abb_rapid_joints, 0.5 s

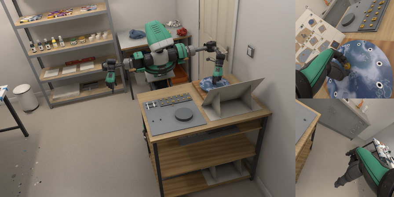R joints 118 106 -71 121 83 -90 32, 400 -475 177, -1 0 -100, 94 -35 0, 70, tips 15 -12 123, 16 102 125, 6 44 74, -10 40 66, -22 39 60. L joints 72 93 -48 108 108 -65 -22, 487 377 78, 0 0 -100, -81 59 0, 17, tips 15 -31 124, 24 -66 125, 6 -61 124, -10 -43 56, -22 -42 51. Torso joints 158. Base. Camera 2097 -416 1246, -80 10 -59, 21 97 -12
T_ROB_R: MoveAbsJ [118.0,106.4,-70.7,120.6,82.9,-89.7,31.8], vmax, fine, tool0;
T_ROB_R: g_MoveTo 70.1;
T_ROB_R: Set_thumb [15.3,-12.0,123.1];
T_ROB_R: Set_index [15.5,102.4,124.8];
T_ROB_R: Set_middle [6.3,43.8,74.2];
T_ROB_R: Set_ring [-9.7,39.8,66.5];
T_ROB_R: Set_little [-21.6,39.1,60.1];
T_ROB_L: MoveAbsJ [71.7,93.0,-47.8,108.4,108.1,-64.5,-22.0], vmax, fine, tool0;
T_ROB_L: g_MoveTo 17.4;
T_ROB_L: Set_thumb [15.0,-30.6,123.7];
T_ROB_L: Set_index [23.6,-65.5,125.4];
T_ROB_L: Set_middle [6.4,-60.6,124.0];
T_ROB_L: Set_ring [-10.3,-43.4,55.6];
T_ROB_L: Set_little [-21.8,-41.5,51.1];
Set_torso [157.8];
Set_base [0.0,0.0,0.0];

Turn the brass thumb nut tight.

T_ROB_R: g_MoveTo 69.8;
T_ROB_R: Set_thumb [15.7,-11.6,123.1];
T_ROB_R: Set_index [15.4,105.3,123.7];
T_ROB_R: Set_middle [6.2,43.9,73.9];
T_ROB_R: Set_ring [-9.7,39.9,66.4];
T_ROB_R: Set_little [-21.4,39.1,60.0];
T_ROB_L: MoveAbsJ [71.7,93.0,-47.8,108.5,108.2,-64.6,-22.2], vmax, fine, tool0;
T_ROB_L: g_MoveTo 30.9;
T_ROB_L: Set_thumb [15.3,-22.4,124.0];
T_ROB_L: Set_index [23.7,-72.2,125.4];
T_ROB_L: Set_middle [6.4,-70.0,124.0];
T_ROB_L: Set_ring [-10.3,-42.4,56.6];
T_ROB_L: Set_little [-21.1,-40.7,51.8];
Set_base [0.1,0.0,0.0];
